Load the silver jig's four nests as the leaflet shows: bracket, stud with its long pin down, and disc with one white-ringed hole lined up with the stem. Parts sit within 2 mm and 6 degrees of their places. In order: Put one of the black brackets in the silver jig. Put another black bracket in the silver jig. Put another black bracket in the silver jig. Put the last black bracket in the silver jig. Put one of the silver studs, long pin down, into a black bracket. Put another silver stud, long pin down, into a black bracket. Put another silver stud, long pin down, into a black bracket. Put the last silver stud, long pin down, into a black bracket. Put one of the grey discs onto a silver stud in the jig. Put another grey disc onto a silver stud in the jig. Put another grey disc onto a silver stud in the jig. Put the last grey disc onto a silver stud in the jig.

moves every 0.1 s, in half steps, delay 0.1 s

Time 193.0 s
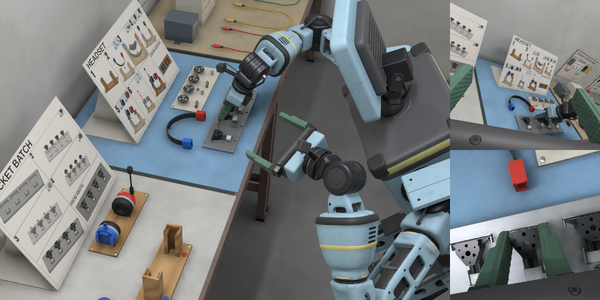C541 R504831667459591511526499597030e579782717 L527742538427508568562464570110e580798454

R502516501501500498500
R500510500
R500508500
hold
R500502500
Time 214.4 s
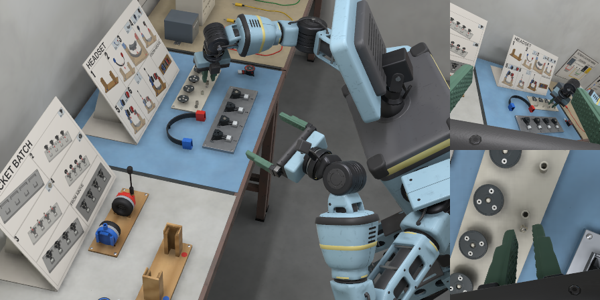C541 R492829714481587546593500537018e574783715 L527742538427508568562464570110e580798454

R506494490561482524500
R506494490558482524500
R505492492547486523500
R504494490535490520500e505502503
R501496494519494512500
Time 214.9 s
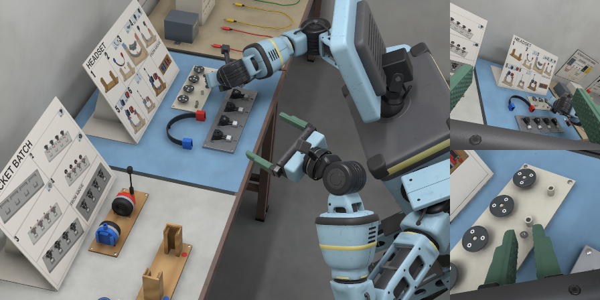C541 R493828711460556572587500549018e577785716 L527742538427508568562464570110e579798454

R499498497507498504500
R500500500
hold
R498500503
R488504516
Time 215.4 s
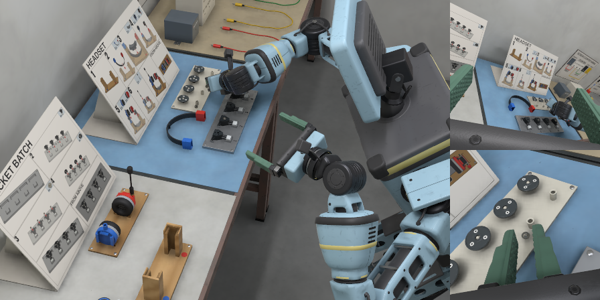C541 R493828711458553574587500550018e577785716 L527742538427508568562464570110e579798454

R479512527
R481530523
R489542514
R496534507
R499518502
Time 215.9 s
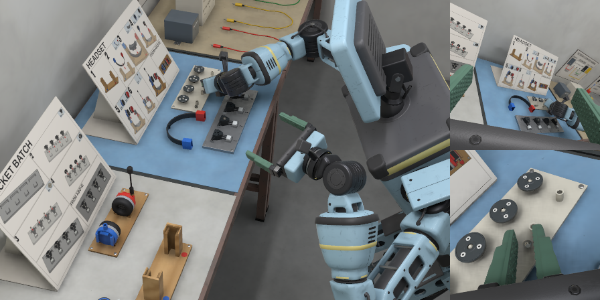C541 R489835716458553574587500550018e576787716 L527742538427508568562464570110e579798454

R500508500
hold
hold
R500500500500500500482
hold
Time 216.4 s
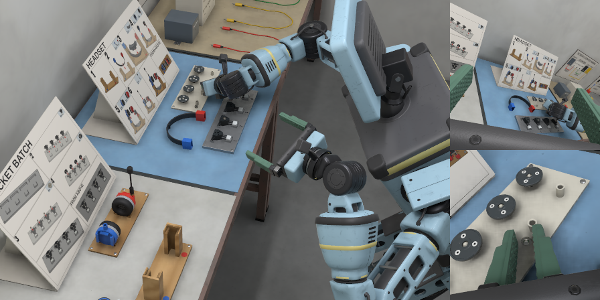C541 R489836716458553574587500550011e576788715 L527742538427508568562464570110e579798454

hold
hold
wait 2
R500480500
R503460495497498498500
R516458475480496487500
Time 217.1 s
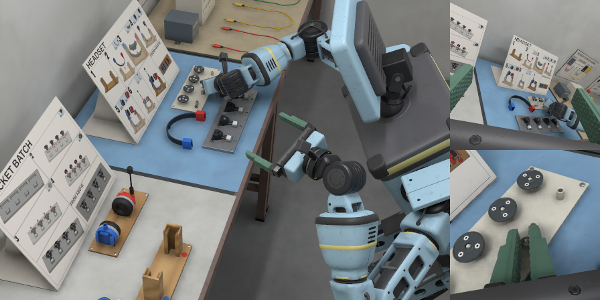C541 R489832716458554573587500550011e577786716 L527742538427508568562464570110e579798454

R529470454463492477500
R537484438451490469500
R542500432446490466500
R545504429443490462500
R546504430445490460500e503486502
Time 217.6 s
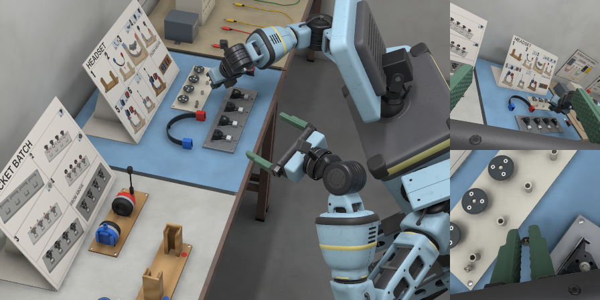C541 R501828698476591534581500558011e581782718 L527742538427508568562464570110e579798454

R546502430446488462500e500490500
R547500433449490461500e497496498
R538498443459492467500e493500496
R524498461472494477500e493502496
R513500480484496488500e497502498
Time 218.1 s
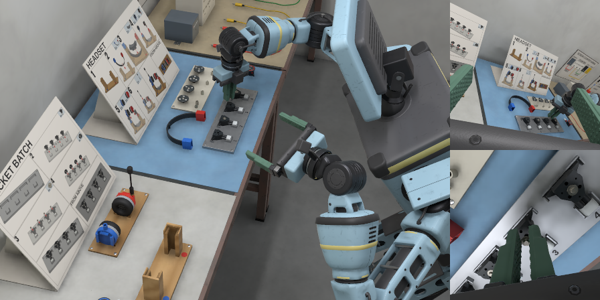C541 R510828685500600500577500564011e579780718 L527742538427508568562464570110e580798454

R504502493e500502500
Re502500501
hold
hold
R496508507503500502500
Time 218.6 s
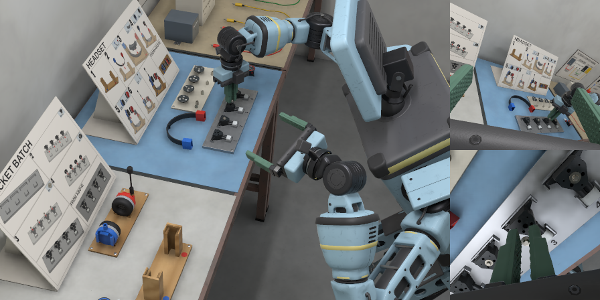C541 R510828684502600497576500565011e579780718 L527742538427508568562464570110e580798454

R493518512505500503500
R495518508
R498514503502502501500
R499508502
R500506500
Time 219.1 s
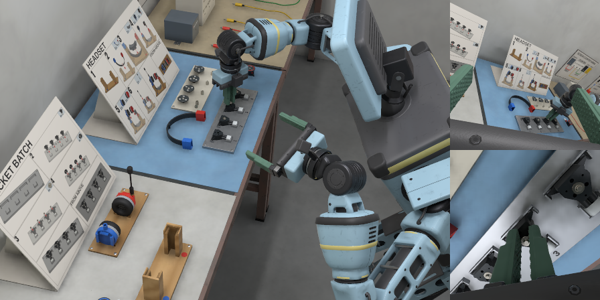C541 R509832685501600500577500564011e579781718 L527742538427508568562464570110e580798454

hold
R500502500
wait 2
R500502500
R500502500500500500510
R500502500500500500507
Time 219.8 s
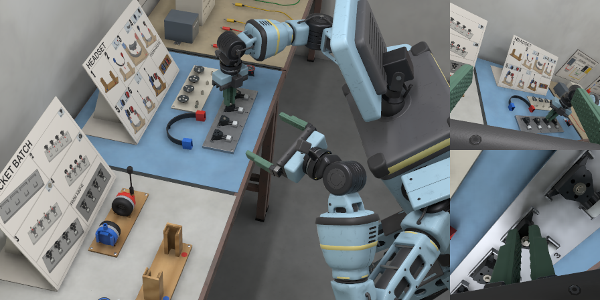C541 R509833685501600500577500564014e579782718 L527742538427508568562464570110e580798454

R500500500
hold
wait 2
R500482500
R496468500503500502500
R477472495518508513500
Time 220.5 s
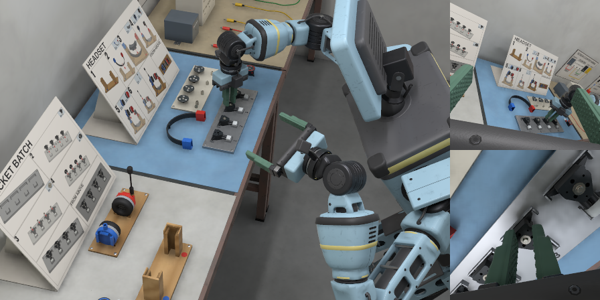C541 R509830686500600500577500564018e579781718 L527742538427508568562464570110e580798454

R459486493535518524500
R448496493543524529500
R444504491547526530500
R446506492549526528500e439504457
R448506493550524526500
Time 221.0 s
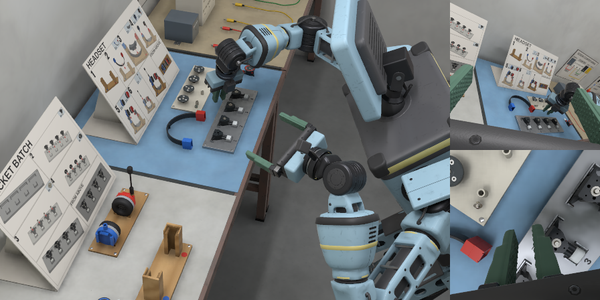C541 R496828684480590540589499546018e567782710 L527742538427508568562464570110e580798454

R450502493552524523500
R454502490549524519500e430504430
R463502491540520516500e444492439
R474500496529512511500e462488455
R489500498516506505500e482492477
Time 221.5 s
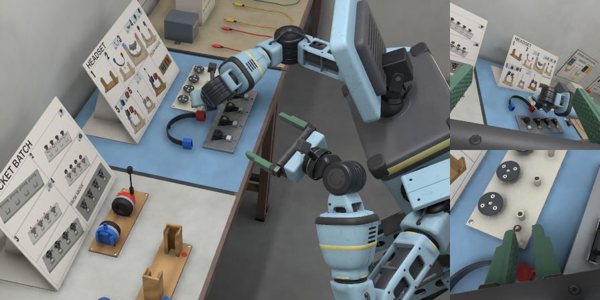C541 R485828682478565573596500529018e552781695 L527743538427508568562464570110e580798454

hold
R500500500
hold
R499500502
R496502507500490500500e506488509
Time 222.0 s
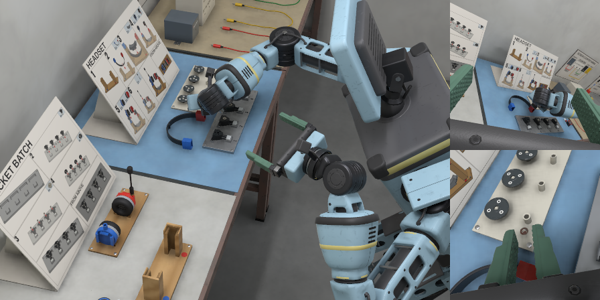C541 R484828682477561576596500529018e551781693 L527742538427508568562464570110e580798454

R492504516500480500500e517480522
R489512526500466500500e530484538
R484520530500458500500
R489528521498472499500
R496532507498490499500
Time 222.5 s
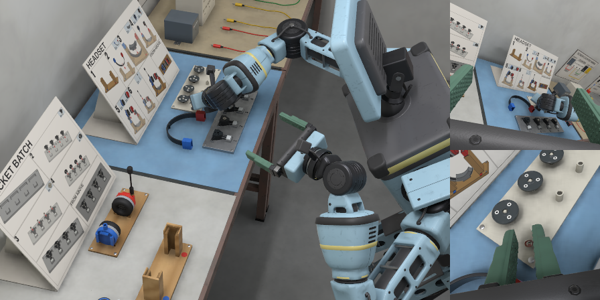C541 R482832688459562567586500552018e558779702 L527742539427508568562464570110e580798454

R498526499500498500500
R500514500500500500482
R502506501500500500500
R500502500
hold
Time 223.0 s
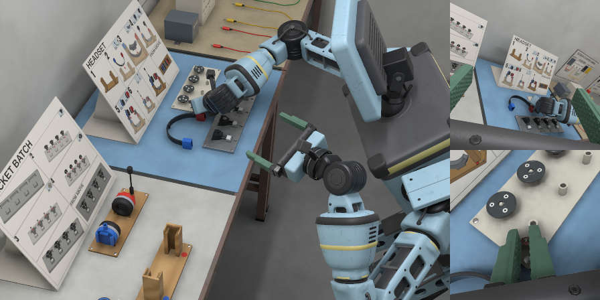C541 R481836687459562567585500553011e558780702 L527742538427508568562464570110e580798454

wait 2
R500486500
R502468497498498499500
R508458479486492492500
R518462457472486480500
R524478439463482472500
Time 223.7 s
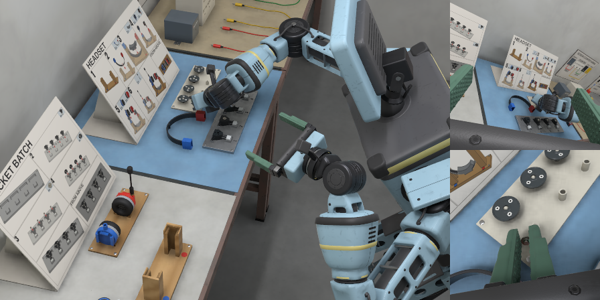C541 R483829684459568561583500556011e560777704 L527742538427508568562464570110e580798454

R528496433458478469500
R531504428457476466500e507490507
R534504427460476463500e500492500
R534502427461476461500e493494493
R536502428463476458500
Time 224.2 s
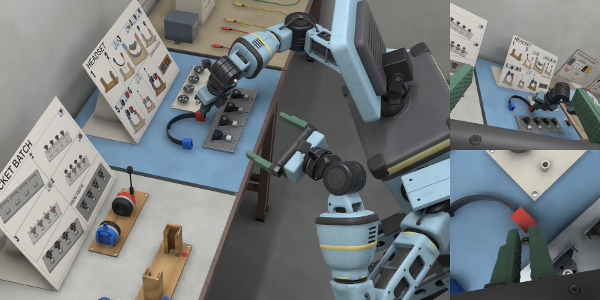C541 R491828665476594524569499572011e561774705 L527742538427508568562464570110e580798454

R536500431466476457500
R537500433467478458500
R527498449475484468500
R518498467483488478500
R511498483493494489500
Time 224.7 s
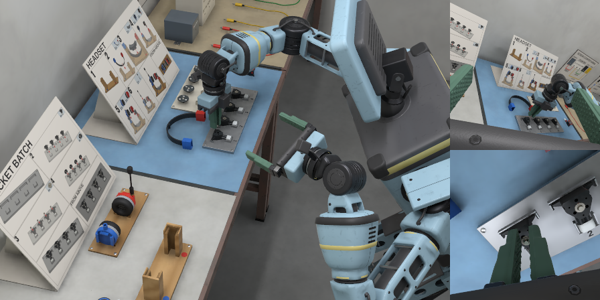C541 R500828649509599495554500584011e556776699 L527742538427508568562464570110e580798454

hold
R500500500500500500500
hold
R499502502
R495508504504500505500
R493516507506500509500
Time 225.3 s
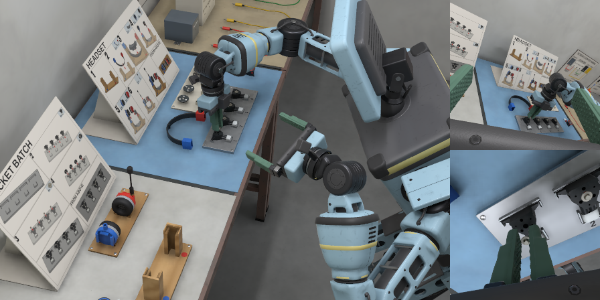C541 R500829648511599494552500585011e555776699 L527742538427508568562464570110e580798454

R496516507505500508500
R498514503
R500510500
R500506500
hold
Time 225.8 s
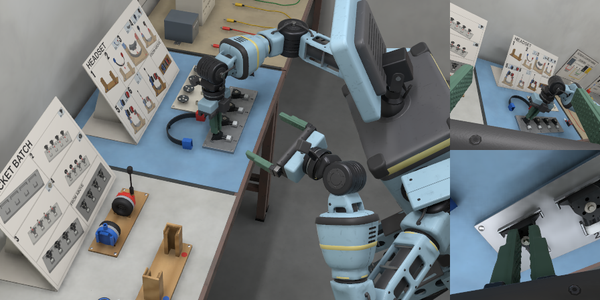C541 R500832649507600496552500585011e556777700 L527742538427508568562464570110e580798454

R500502500
hold
hold
R500504500
hold
hold
R500502500
R500498500
hold
R500500500
hold
R500502500
R500504500
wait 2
R500500500
R500498500
hold
R501500498
R501502498
